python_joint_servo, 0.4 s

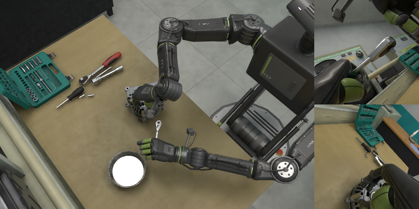R joints 94 39 -84 91 59 -115 113, 547 -280 919, 2 1 -100, 33 -94 -1, 23, tips 15 28 125, 24 66 125, 6 67 125, -10 41 66, -21 39 60. L joints 71 6 -86 61 100 20 -30, 663 -166 905, 63 -63 -46, -30 35 -89, 0, tips 24 -67 106, 21 -45 62, 6 -40 64, -10 -39 62, -18 -34 50. Torso joints 295. Camera 855 181 1968, -30 -37 -88, -76 65 -1
right.servo_j([1.643, 0.681, -1.470, 1.582, 1.029, -2.005, 1.971])
right.gripper.move(0.023)
right.move_thumb(0.015, 0.028, 0.125)
right.move_index(0.024, 0.066, 0.125)
right.move_middle(0.006, 0.067, 0.125)
right.move_ring(-0.010, 0.041, 0.066)
right.move_little(-0.021, 0.039, 0.060)
left.servo_j([1.233, 0.108, -1.503, 1.071, 1.749, 0.346, -0.523])
left.gripper.move(0.000)
left.move_thumb(0.024, -0.067, 0.106)
left.move_index(0.021, -0.045, 0.062)
left.move_middle(0.006, -0.040, 0.064)
left.move_ring(-0.010, -0.039, 0.062)
left.move_little(-0.018, -0.034, 0.050)
torso.move(0.295)

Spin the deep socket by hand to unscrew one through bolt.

right.servo_j([1.692, 0.724, -1.562, 1.644, 1.057, -1.897, 1.925])
right.gripper.move(0.015)
right.move_thumb(0.015, 0.033, 0.123)
right.move_index(0.024, 0.064, 0.124)
right.move_middle(0.006, 0.064, 0.124)
right.move_ring(-0.010, 0.041, 0.065)
right.move_little(-0.021, 0.039, 0.059)
left.servo_j([1.234, 0.109, -1.502, 1.072, 1.754, 0.343, -0.528])
left.move_thumb(0.026, -0.084, 0.090)
left.move_index(0.020, -0.040, 0.060)
left.move_ring(-0.011, -0.041, 0.058)
left.move_little(-0.016, -0.036, 0.049)
